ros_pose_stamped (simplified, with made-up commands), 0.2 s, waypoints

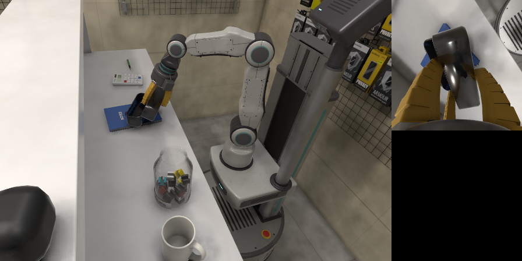R 394 -164 96, 34 -17 -92, -83 41 -38, 68. Camera 540 661 643, -29 -71 -64, -94 32 7
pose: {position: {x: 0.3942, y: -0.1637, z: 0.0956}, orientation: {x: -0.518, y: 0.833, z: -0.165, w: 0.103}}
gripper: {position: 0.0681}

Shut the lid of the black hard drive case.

pose: {position: {x: 0.3991, y: -0.1677, z: 0.0999}, orientation: {x: -0.526, y: 0.846, z: -0.079, w: 0.050}}
gripper: {position: 0.0477}
